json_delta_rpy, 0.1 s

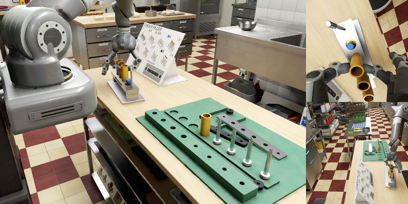R 475 457 964, -1 2 -100, -85 52 2, 27, tips 0 -27 157, 30 94 176, 0 23 159, -30 95 176. Base. Camera -19 -650 1375, 46 78 -44, 86 -51 0

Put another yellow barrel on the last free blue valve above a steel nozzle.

{"arm": {"middle": {"middle_x": 0.0, "middle_y": 2.1, "middle_z": 0.1}}}
